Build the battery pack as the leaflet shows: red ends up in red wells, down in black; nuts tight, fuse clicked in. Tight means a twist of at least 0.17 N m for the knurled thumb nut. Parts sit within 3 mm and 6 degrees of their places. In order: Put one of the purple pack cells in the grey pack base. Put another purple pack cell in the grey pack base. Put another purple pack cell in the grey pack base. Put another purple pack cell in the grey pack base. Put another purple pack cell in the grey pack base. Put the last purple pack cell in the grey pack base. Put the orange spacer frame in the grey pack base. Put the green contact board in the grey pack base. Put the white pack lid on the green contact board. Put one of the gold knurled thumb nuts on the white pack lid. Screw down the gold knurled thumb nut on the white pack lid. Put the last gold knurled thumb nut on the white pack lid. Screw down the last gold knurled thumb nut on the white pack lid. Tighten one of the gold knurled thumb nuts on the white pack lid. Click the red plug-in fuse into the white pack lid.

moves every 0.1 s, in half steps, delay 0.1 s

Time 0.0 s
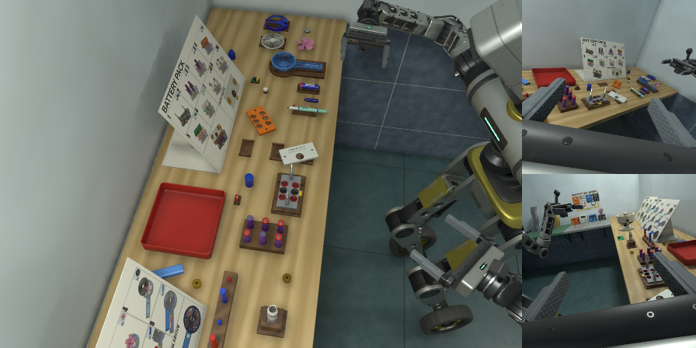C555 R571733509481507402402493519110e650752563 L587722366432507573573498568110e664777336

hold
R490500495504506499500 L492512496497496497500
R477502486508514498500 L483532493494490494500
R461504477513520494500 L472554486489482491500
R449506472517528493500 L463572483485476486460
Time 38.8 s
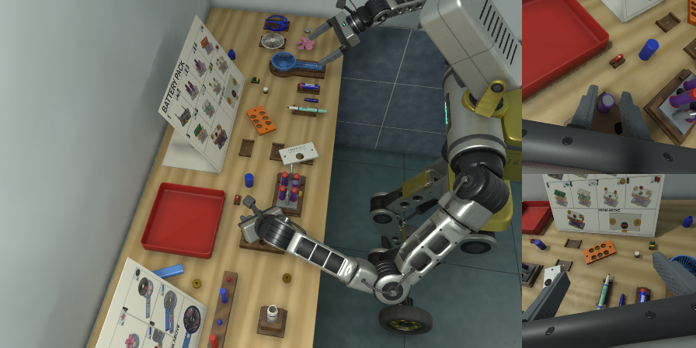C555 R538748537420557482478500598110e648724576 L488786413464570562586500551030e574768357

L500506500
hold
hold
L500500500500500500479
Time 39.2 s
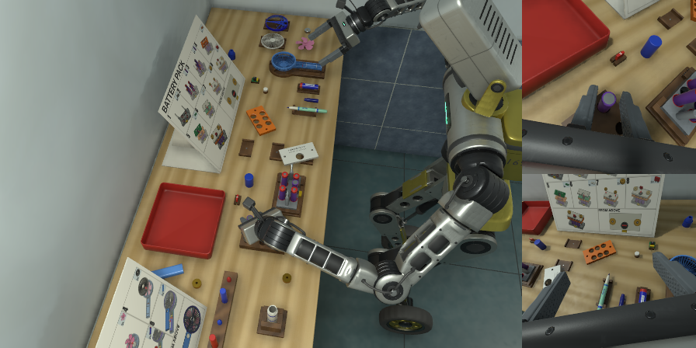C555 R538748537420557482478500598110e648724576 L488788413464570562586500551030e574769357

hold
hold
hold
L500496500
L500474500
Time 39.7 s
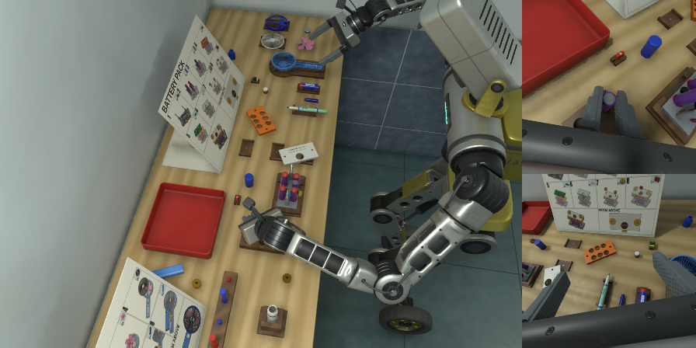C555 R538748537420557482478500598110e648724576 L488788413464570562586500551017e574769357

L501450502500502500500e488488502
L510428511500510500500
L521418527500520500500
L537426543500528500500
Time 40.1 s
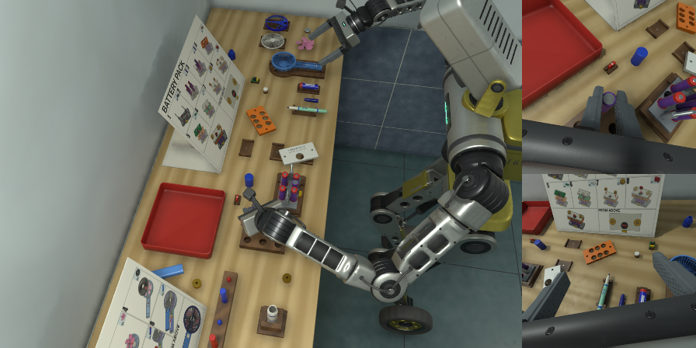C555 R538748537420557482478500598110e648724576 L489778414466570563588500548017e572766358

L551442559500534500500
L556454568500536500500
L556460568500538500500
L557470566502538499500
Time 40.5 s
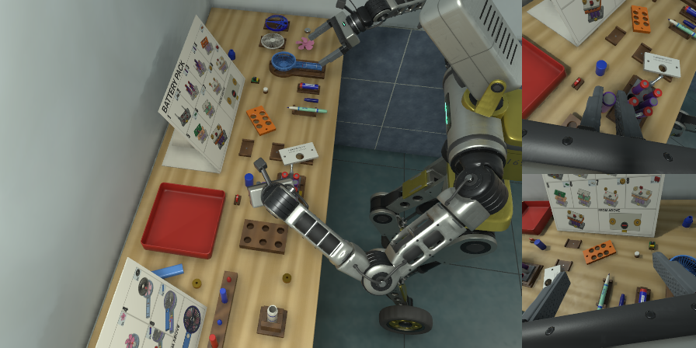C555 R538748537420557482478500598110e648724576 L499765426481570569596500526017e566761360

L554486563502536499500e484502537
L547516554500534500500
L539548544500532500500
L525572526502526499500
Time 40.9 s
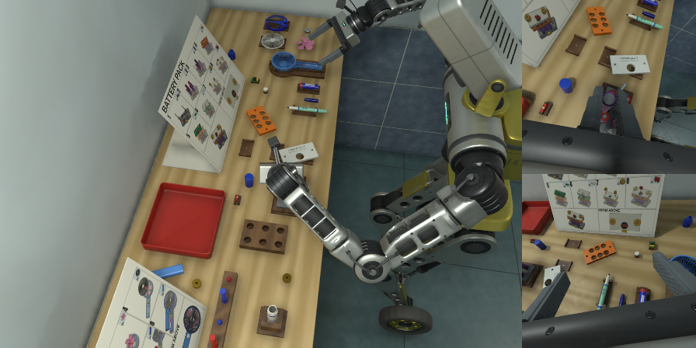C555 R538748538420557482478500598110e648723576 L511764441502570571600501496017e563761367

L511578509500516500500
L503562501500510500500
L502540499
L500520500500502500500
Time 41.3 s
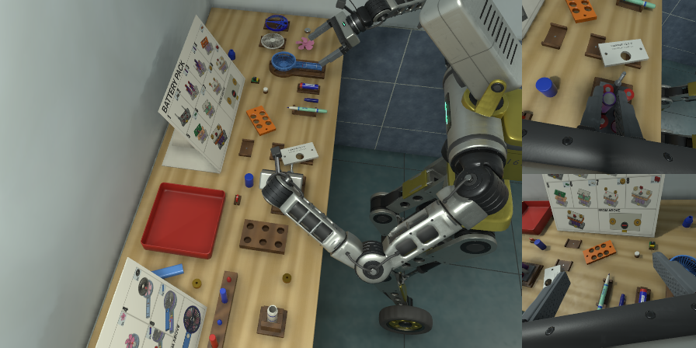C555 R538748537420557482478500598110e648723576 L514778443511569571599500484017e565766369

hold
hold
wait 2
L500510500
L500520500
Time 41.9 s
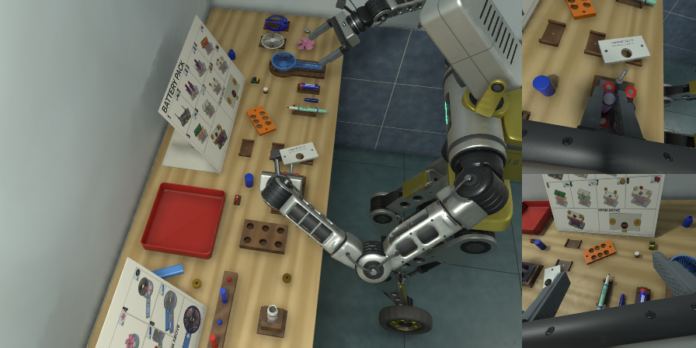C555 R538748537420557482478500598110e648723576 L514780443512570571599500484017e566767370

L500522500
L500518500
L500516500
L500514500
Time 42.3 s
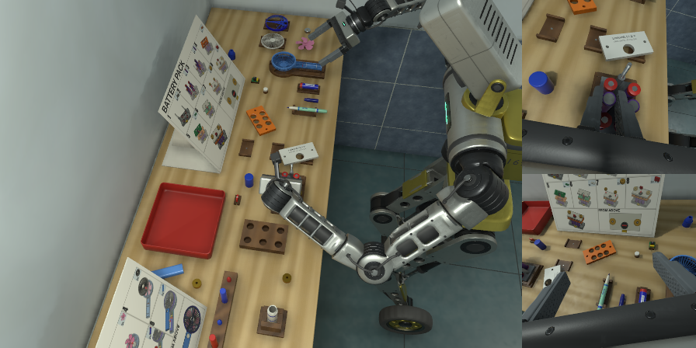C555 R538748537420557482478500598110e648723576 L514784443512569571599500484017e567768369

L500508500
hold
hold
L500500500500500500514
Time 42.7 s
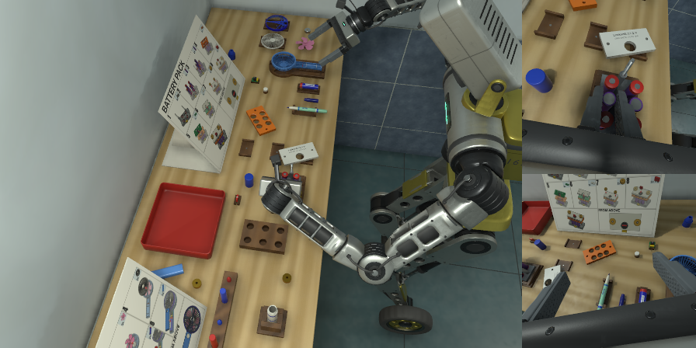C555 R538748537420557482478500598110e648723576 L514786443512569571599500484017e567769369

L500500500500500500506
hold
hold
L500496500
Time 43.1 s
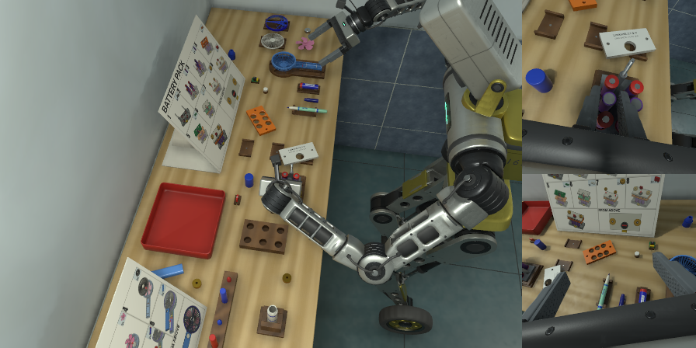C555 R538748537420557482478500598110e648723576 L514786443512569571599500484023e567769369

L500474500
L501448502502498499500e489490504
L496426514502492499500e482486510
L492424534504486499500
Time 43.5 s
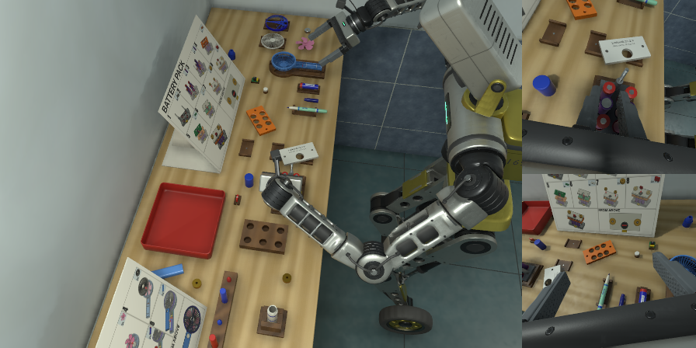C555 R538748537420557482478500598110e648724576 L514779443511569572599500485023e566767370

L484456566504480501500
L478500593506476500500
L474526603506476500500
L474534603506478500540
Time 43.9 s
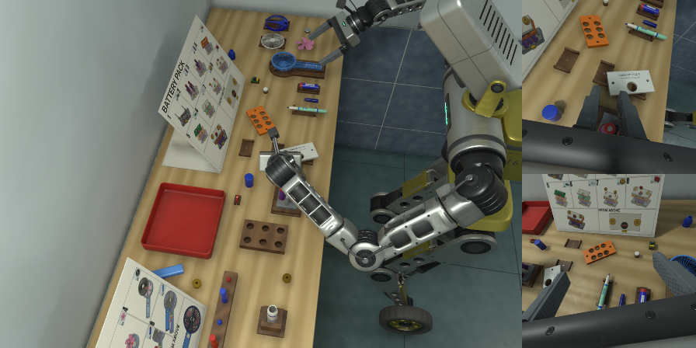C555 R538748537420557482478500598110e648724576 L510772459500566575600500500023e562766377

L476536602506478500540e504516570
L476538602507476502540e507514573
L474540603505476503500e509508573
L474540601505476503500e507502575
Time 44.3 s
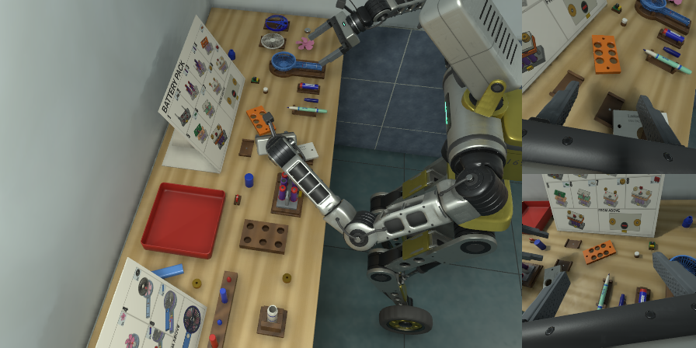C555 R538747537420557482478499598110e648724576 L504779481487563577599500517080e562769392

L476538600505476503500e509498579
L475538598505478503500
L478534593505480503500
L480532582505480503500
